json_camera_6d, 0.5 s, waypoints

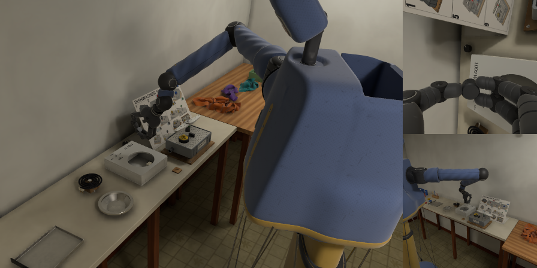R -319 -18 1778, -57 48 67, 65 76 0, 19, tips 0 -23 158, 15 19 160, -15 19 160. Base. Camera 1108, 8 -86 -51
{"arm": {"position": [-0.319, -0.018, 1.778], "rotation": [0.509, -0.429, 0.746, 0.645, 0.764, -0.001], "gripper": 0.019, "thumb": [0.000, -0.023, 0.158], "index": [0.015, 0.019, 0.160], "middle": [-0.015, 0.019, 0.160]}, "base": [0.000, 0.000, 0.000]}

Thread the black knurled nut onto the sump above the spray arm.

{"arm": {"position": [-0.226, -0.068, 1.868], "rotation": [-0.013, -0.854, 0.520, 0.882, 0.235, 0.408], "gripper": 0.004, "thumb": [0.000, -0.018, 0.156], "index": [0.015, 0.015, 0.158], "middle": [-0.015, 0.014, 0.158]}, "base": [0.000, 0.000, 0.000]}
